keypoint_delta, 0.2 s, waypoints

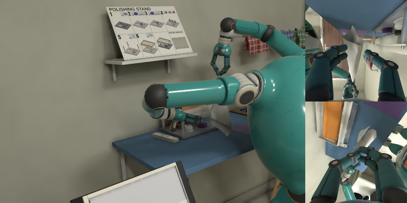R 314 198 1500, -21 97 13, 80 25 -54, 0, tips 0 2 143, 12 14 146, -12 9 144. L 179 410 1420, 79 36 49, -53 0 85, 41, tips 0 30 146, 12 -29 147, -12 -29 146. Base. Camera 558, -2 21 98, 100 7 0

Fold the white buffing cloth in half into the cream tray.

R491497501519505501516503496t500504498i500494498m500498499 L500500500498500504502500496t500500500i500500500m500500500
